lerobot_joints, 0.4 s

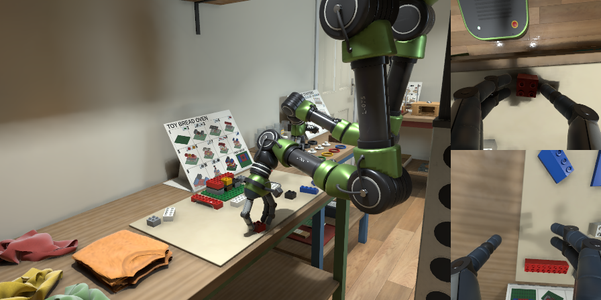R joints 0 3 110 -40 -101 -113, 483 -287 901, 0 1 -100, -19 98 1, 74, tips 0 -46 146, 12 45 147, -12 45 147. L joints -16 -17 119 -40 -103 -92, 350 210 835, -1 -2 -100, 17 99 -2, 43, tips 0 30 145, 12 -30 147, -12 -30 147. Torso joints 656. Base. Camera -192 996 1317, 62 -74 -26, -77 -63 -4
{"right_j1.pos": -0.4, "right_j2.pos": 3.3, "right_j3.pos": 109.8, "right_j4.pos": -39.8, "right_j5.pos": -101.3, "right_j6.pos": -112.7, "right_grip.pos": 59, "right_thumb_x.pos": 0.0, "right_thumb_y.pos": -46.2, "right_thumb_z.pos": 145.9, "right_index_x.pos": 11.5, "right_index_y.pos": 45.3, "right_index_z.pos": 146.8, "right_middle_x.pos": -11.5, "right_middle_y.pos": 45.3, "right_middle_z.pos": 146.6, "left_j1.pos": -16.4, "left_j2.pos": -17.2, "left_j3.pos": 118.7, "left_j4.pos": -39.8, "left_j5.pos": -103.0, "left_j6.pos": -92.3, "left_grip.pos": 34, "left_thumb_x.pos": 0.0, "left_thumb_y.pos": 30.3, "left_thumb_z.pos": 145.3, "left_index_x.pos": 11.5, "left_index_y.pos": -30.1, "left_index_z.pos": 147.0, "left_middle_x.pos": -11.5, "left_middle_y.pos": -30.0, "left_middle_z.pos": 146.5, "t1.pos": 656.0, "forward.pos": 0.0, "left.pos": 0.0, "turn_left.pos": 0.0}

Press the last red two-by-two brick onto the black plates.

{"right_j1.pos": -0.4, "right_j2.pos": 3.3, "right_j3.pos": 109.8, "right_j4.pos": -39.8, "right_j5.pos": -101.3, "right_j6.pos": -112.7, "right_grip.pos": 59, "right_thumb_x.pos": 0.0, "right_thumb_y.pos": -46.5, "right_thumb_z.pos": 145.9, "right_index_x.pos": 11.5, "right_index_y.pos": 45.9, "right_index_z.pos": 146.6, "right_middle_x.pos": -11.5, "right_middle_y.pos": 45.7, "right_middle_z.pos": 146.6, "left_j1.pos": -16.3, "left_j2.pos": -17.4, "left_j3.pos": 118.2, "left_j4.pos": -39.6, "left_j5.pos": -102.4, "left_j6.pos": -91.8, "left_grip.pos": 34, "left_thumb_x.pos": 0.0, "left_thumb_y.pos": 30.4, "left_thumb_z.pos": 145.3, "left_index_x.pos": 11.5, "left_index_y.pos": -30.2, "left_index_z.pos": 147.1, "left_middle_x.pos": -11.5, "left_middle_y.pos": -30.1, "left_middle_z.pos": 146.6, "t1.pos": 656.1, "forward.pos": -0.1, "left.pos": 0.0, "turn_left.pos": 0.0}
